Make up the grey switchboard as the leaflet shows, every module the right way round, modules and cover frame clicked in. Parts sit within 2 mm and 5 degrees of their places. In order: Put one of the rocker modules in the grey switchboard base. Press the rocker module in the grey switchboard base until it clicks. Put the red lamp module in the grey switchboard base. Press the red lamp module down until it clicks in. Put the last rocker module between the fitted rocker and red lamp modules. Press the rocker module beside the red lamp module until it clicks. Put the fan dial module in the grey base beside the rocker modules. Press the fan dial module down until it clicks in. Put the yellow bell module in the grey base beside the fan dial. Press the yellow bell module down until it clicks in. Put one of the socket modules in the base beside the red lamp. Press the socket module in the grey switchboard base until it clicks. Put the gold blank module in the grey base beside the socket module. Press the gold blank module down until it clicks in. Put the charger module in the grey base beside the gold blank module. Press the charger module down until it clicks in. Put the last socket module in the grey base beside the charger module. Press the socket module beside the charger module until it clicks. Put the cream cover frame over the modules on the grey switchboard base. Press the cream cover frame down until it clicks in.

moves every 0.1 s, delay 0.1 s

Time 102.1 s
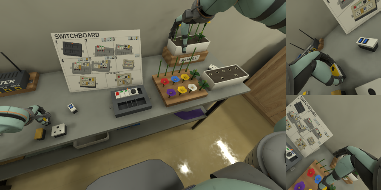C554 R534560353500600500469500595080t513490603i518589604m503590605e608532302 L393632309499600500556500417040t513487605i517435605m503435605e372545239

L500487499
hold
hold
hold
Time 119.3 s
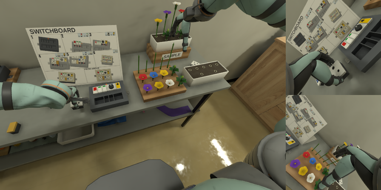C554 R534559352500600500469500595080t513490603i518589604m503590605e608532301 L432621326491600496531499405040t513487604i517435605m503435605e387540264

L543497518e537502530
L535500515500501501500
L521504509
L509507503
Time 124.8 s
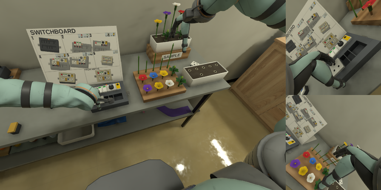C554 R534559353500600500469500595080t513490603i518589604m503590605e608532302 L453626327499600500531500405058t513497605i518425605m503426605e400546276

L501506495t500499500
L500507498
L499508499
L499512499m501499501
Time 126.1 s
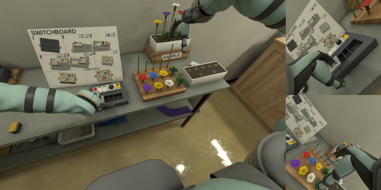C554 R534560353500600500469500595080t513490603i518589604m503590605e608532303 L452628327498600505531505405057t513496605i518425605m504426605e400549277

L478490494
L466487489m499501500e473485477
L456486486499501500500i500501500m499501499e469483470
L452486487e469484465
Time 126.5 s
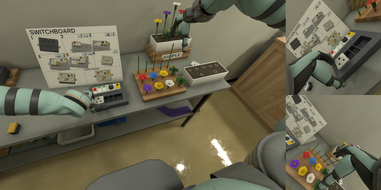C554 R534559352500600500469500595080t513490603i518589604m503590605e608532301 L441623323498600505531505405059t513496605i518425605m504424606e389543266

L451488488499501499500e471485462
L450490487
L450493486499500500500
L450495485498501500500
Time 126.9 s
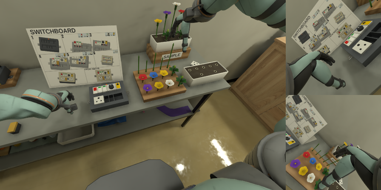C554 R534559352500600500469500595080t513490603i518589604m503590605e608532302 L422619318499600504529504404058t513496605i518426605m504425605e380538253

L451497483
L451499482
L451502482499501500500e492493467
L452503482
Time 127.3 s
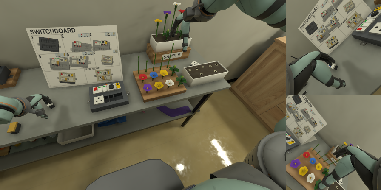C554 R534559352500600500469500595080t513490603i518589604m503590605e609532302 L400618312500600502528502404058t513496605i518426605m504425605e372536235

L453504482
L453505481499500500500
L454505482
L459505484
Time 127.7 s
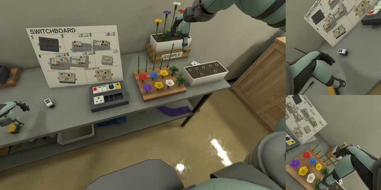C554 R534559353500600500469500595080t513490603i518589604m503590605e609532302 L377621303500600501527501404058t513496605i518426605m504425605e370534220

L468505487
L480506492499501501500
L491507496
L497504498500500500500
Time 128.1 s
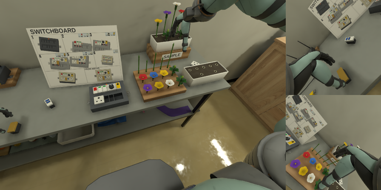C554 R534559353500600500469500595080t513490603i518589604m503590605e609532302 L364624298500600500526500404058t513496605i518426605m504425605e370534218

L500501499
hold
hold
hold
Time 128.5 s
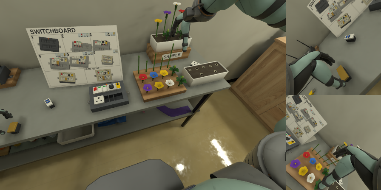C554 R534559353500600500469500595080t513490603i518589604m503590605e609532302 L364625298500600500526500404058t513496605i518426605m504425605e370534218

hold
L501499500
L502499500
hold
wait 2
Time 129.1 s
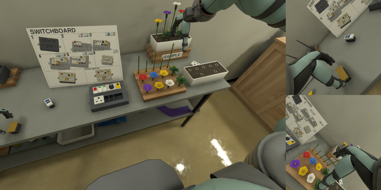C554 R534559353500600500469500595080t513490603i518589604m503590605e609532302 L364625298500600500526500404058t513496605i518426605m504425605e370535218

L501503499
L502509500
L502512500
L500513499i500503500m500503500
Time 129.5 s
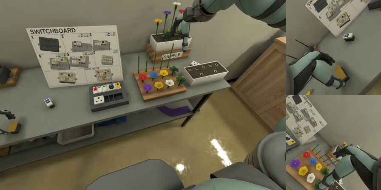C554 R534559353500600500469500595080t513490603i518589604m503590605e609532302 L365629298500600500526500404058t513496605i518426605m504425605e370537220

L500510499t500497500m500504500
L501506499
Lt500500499m499500500
L501499499t500496500i500504500m500502500
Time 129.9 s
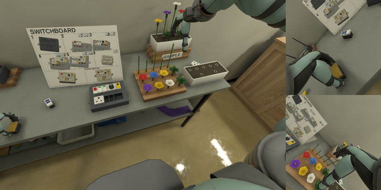C554 R534559352500600500469500595080t513490603i518589604m503590605e609532302 L364633298500600500526500404053t513494605i518428605m504428605e369539221

Lt500499500i500501500m500501500
Lt500495500i500505500m500505500
Li500505500m500505500
Lt500496500i500505500m500505500
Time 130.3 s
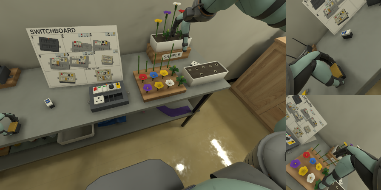C554 R534559353500600500469500595080t513490603i518589604m503590605e609532302 L364633298500600500526500404045t513490605i518433605m503432605e369539221

Lt500496500i500505500m500505500
Lt500501500i500499500m500505500
Lt500494499i500504499m500502499
Lt501485498i500509499m500503499
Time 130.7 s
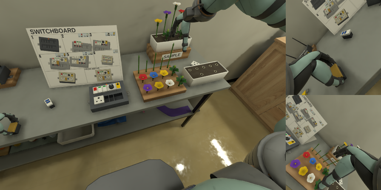C554 R534559353500600500469500595080t513490603i518589604m503590605e609532302 L364633298500600500526500404042t513490605i518435605m503435606e369539221

Lt501477496i500513498m500505498
L500497499t501479496m500506498
L501493499t501478496i499515497m500508498e501495502
L501487500t502479496e502490502
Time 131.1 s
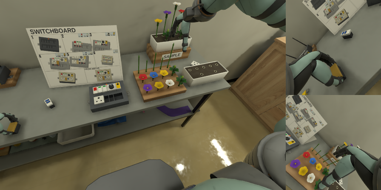C554 R534559353500600500469500595080t513490603i518589604m503590605e609532302 L364632298500600500526500404040t512488604i518436605m503435605e369539221

L501482499
L501485498
L501491499
hold
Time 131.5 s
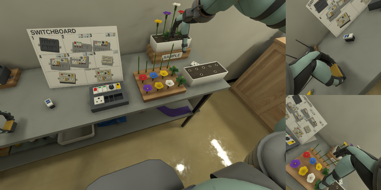C554 R534559353500600500469500595080t513490603i518589604m503590605e608532302 L364627298500600500526500404040t513488604i517436605m503436605e370535220

hold
hold
L512497504
L525495509
L538493515501499498500
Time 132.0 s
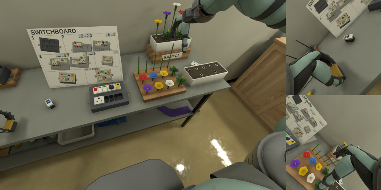C554 R534559353500600500469500595080t513490603i518589604m503590605e609532302 L366626299500600500526500404040t513488604i517436605m503436605e370535220

L547492519501499497500
L550492520501499497500
L551492520501499497500e504504528
L551492520501500496500e506502530
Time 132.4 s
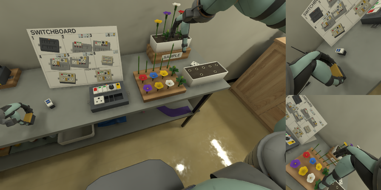C554 R534559353500600500469500595080t513490603i518589604m503590605e608532302 L385624307503600501528500404040t513488604i517436605m503436605e370537227

L550492519501500496500e508503532
L551492519501499496500e510505534
L551492520502499496500e513506536
L551493520502499496500e516505537
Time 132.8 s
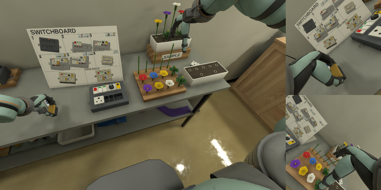C554 R534559353500600500469500595080t513490603i518589604m503590605e608532302 L408621316509600502529500404040t513488604i517436605m503436605e374538241

L550494520501499496500
L550495519501500496500
L551496519502500496500
L550497520502499497500e528508537
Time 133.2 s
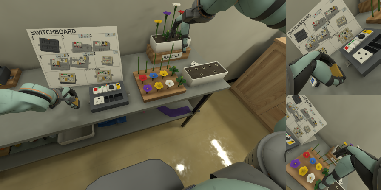C554 R534560353500600500469500595080t513490603i518589604m503590605e608532302 L433619327515599505530500405040t513488604i517436605m503436605e384542261

L549499520501499497500e532507536
L545501518e531508531
L537504514e529510525
L523508507
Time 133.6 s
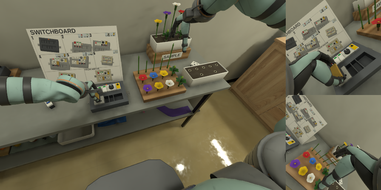C554 R534559353500600500469500595080t513490603i518589604m503590605e608532301 L454619336518598505531499405040t513488604i517436605m503436605e397545274

L510509502
L502507500
L499502499
L500500499t501478496
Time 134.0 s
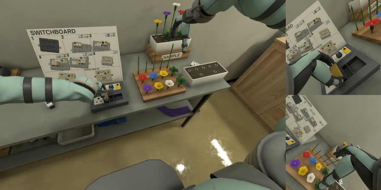C554 R534560353500600500469500595080t513490603i518589604m503590605e608532302 L458623338518598506531500405040t513488604i517436605m503436605e400548276

L500499499
hold
hold
hold
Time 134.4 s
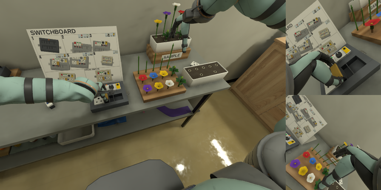C554 R534560353500600500469500595080t513490603i518589604m503590605e608532302 L458624338518598506531500405040t512488604i517436605m503436605e400549276

hold
hold
L498498498
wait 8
L500499499
L500500499
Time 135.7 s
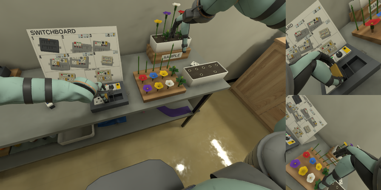C554 R534560353500600500469500595080t513490603i518589604m503590605e608532302 L458624337518598506531500405040t512488604i517436605m503436605e400549276

L500501499
L500501499
L499501498
L497500498
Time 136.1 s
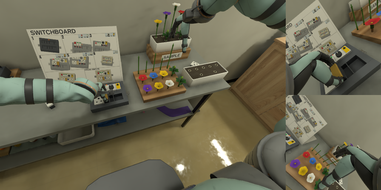C554 R534560353500600500469500595080t513490603i518589604m503590605e608532302 L458625337518598506531500405040t512488604i517436605m503436605e400549276

L498500498500499502500
L501502499499500506500
L503503500498500509500
L503503501497500509500
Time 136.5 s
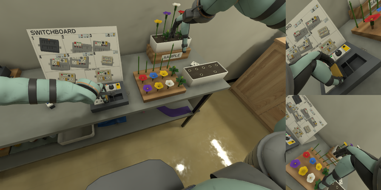C554 R534560353500600500469500595080t513490603i518589604m503590605e608532302 L458626337513599505531500405040t513488605i517436605m503436605e401549277

L503503500497500508500
L502504499498500506500
L501505499
L499505499
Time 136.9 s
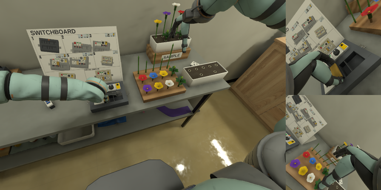C554 R534560353500600500469500595080t513490603i518589604m503590605e608532302 L459628338502600501531500405040t513488604i517436605m503436605e408549281

hold
hold
hold
Lt500487498i500509498m500504499
L500499498t500498500i500502500m500501500
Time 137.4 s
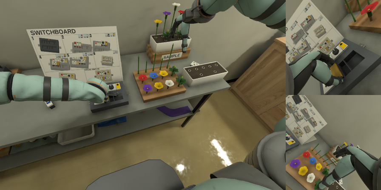C554 R534560353500600500469500595080t513490603i518589604m503590605e608532302 L459628338502600501531500405040t512488604i518436605m503436605e408550281

Lt500501500i500499500m500499500
L499499499t500501500i500499500m500499500
Lt500502500i500498500m500498500
L500497498t500502500i500498500m500497500
L500491498t500507500i500492500m500493500
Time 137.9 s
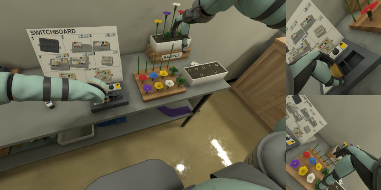C554 R534560353500600500469500595080t513490603i518589604m503590605e608532302 L459629338502600501531500405044t512491605i518434605m503434605e408550281

L500486496t500506500i500492500m500493500e501489501
L502490490500500501500t500503500
L504496484
L505498481499500502500
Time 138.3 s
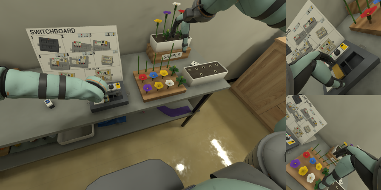C554 R534559352500600500469500595080t513490603i518589604m503590605e608532301 L460625336502600501531501405057t512496605i518426605m503427605e408545281

L505499480
L503503487
L500507495
L499509498
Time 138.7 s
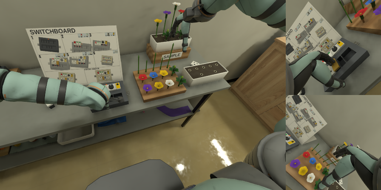C554 R534559352500600500469500595080t513490603i518589604m503590605e608532302 L461625329500600501531501405058t512496605i518426605m503426605e408545281

L499512499
L499515499m501500501
L499516499498500500500
L499513498i500501500m501500502
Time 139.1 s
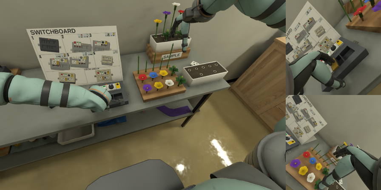C554 R534559353500600500469500595080t513490603i518589604m503590605e608532303 L461628330499600502531503405058t512496605i517425605m503425604e408548282

L499513498
hold
hold
L499504499498500499500m502499503
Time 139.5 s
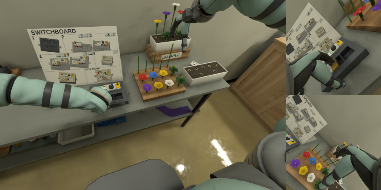C554 R534559353500600500469500595080t513490603i518589604m503590605e608532303 L461628330498600504531505405058t512496605i517425605m503426604e408548283

L498496499500500500500i501502501
L491490499i500501501
L481487499
L465489498499497499500i500499500m499500499e477488485
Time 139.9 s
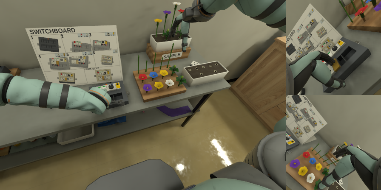C554 R534559352500600499469501595080t513490603i518589604m503590605e608532301 L459625329498600505531506405058t512496605i518426606m505425607e405545279

L452493499499493499500e472489480
L446496500499491500500e472493478
L445498501499490500500e474495478
L445498501499488500500m500500499e476496478
